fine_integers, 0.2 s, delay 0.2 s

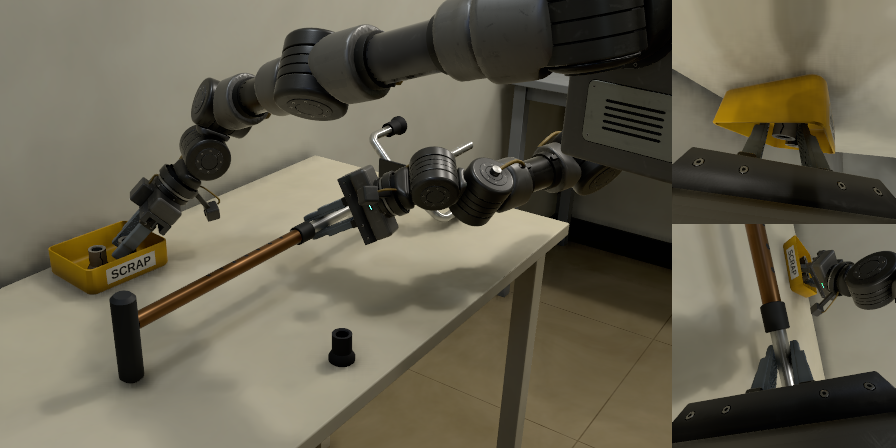R 517 224 74, 75 46 -47, 50 8 86, 18. L 736 451 34, 35 60 -72, -87 50 0, 38. Base. Camera -341 1004 607, 66 -63 -42, -69 -72 0
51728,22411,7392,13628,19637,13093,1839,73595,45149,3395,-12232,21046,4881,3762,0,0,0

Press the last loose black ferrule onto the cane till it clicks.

51642,22359,7621,13607,19618,13133,13,72458,45280,8041,-13604,20829,4453,4962,0,1,-2
